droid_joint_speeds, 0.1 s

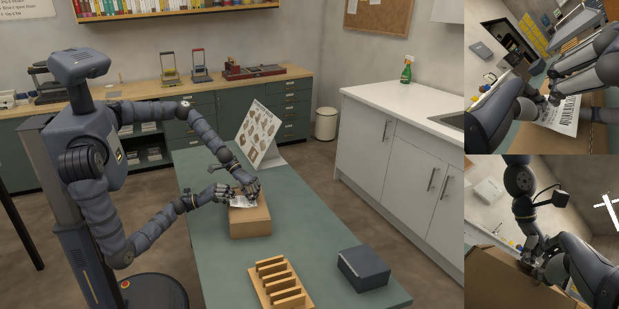R joints 5 10 -52 95 -94 -59 97, 522 -33 918, 91 -10 -41, 41 -4 91, 29, tips 15 21 125, 21 65 125, 4 65 125, -13 66 122, -27 68 109. L joints 80 22 -114 79 61 -3 26, 603 -44 894, 19 -31 -93, -48 80 -37, 0, tips 15 -48 122, 21 -54 127, 4 -49 123, -13 -49 121, -28 -53 109. Torso joints 747. Base. Camera 396 -1054 1664, 12 87 -47, 98 -17 -6

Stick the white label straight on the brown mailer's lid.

[-0.09, 0.03, -0.03, 0.10, -0.03, -0.03, -0.04, 0.71, 0.000, 0.000, 0.000, 0.000, 0.000, 0.000, 0.000, 0.000, 0.000, 0.000, 0.000, 0.000, 0.000, 0.000, 0.000, 0.02, -0.02, -0.05, -0.02, 0.02, 0.04, 0.01, 1.00, 0.003, -0.014, -0.008, 0.000, 0.000, 0.000, 0.000, 0.000, 0.000, 0.000, 0.000, 0.000, 0.000, 0.000, 0.000, 0.000, 0.000, 0.000, 0.00]
